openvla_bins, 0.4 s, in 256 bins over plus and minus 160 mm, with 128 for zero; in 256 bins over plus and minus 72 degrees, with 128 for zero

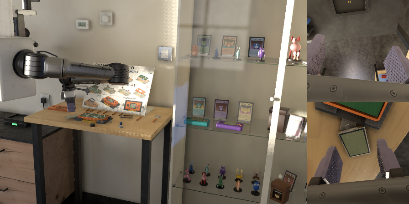R -448 36 1710, 6 97 21, 20 20 -96, 56. L -842 -278 2052, -3 97 25, 81 17 -56, 94. Base. Camera 527, 3 -97 -25

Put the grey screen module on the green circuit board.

119 133 131 128 124 126 153 128 128 128 128 128 128 255 128 128 128
